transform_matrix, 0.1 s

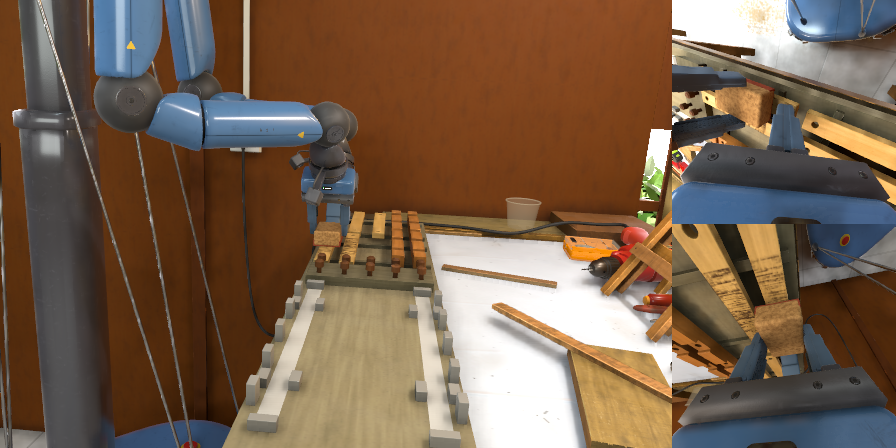R 379 -48 81, 9 42 -90, -98 22 0, 50. L 395 18 65, -9 -45 -89, 19 87 -46, 0. Base. Camera 241 -1128 349, 13 96 -24, 99 -13 4
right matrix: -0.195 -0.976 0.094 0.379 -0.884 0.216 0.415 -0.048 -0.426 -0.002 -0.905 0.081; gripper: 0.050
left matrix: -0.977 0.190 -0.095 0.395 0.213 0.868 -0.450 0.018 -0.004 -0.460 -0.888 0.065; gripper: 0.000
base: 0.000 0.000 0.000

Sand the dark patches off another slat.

right matrix: -0.197 -0.976 0.091 0.372 -0.885 0.217 0.411 -0.075 -0.421 0.000 -0.907 0.076; gripper: 0.040
left matrix: -0.977 0.189 -0.096 0.395 0.212 0.868 -0.449 0.018 -0.001 -0.459 -0.888 0.062
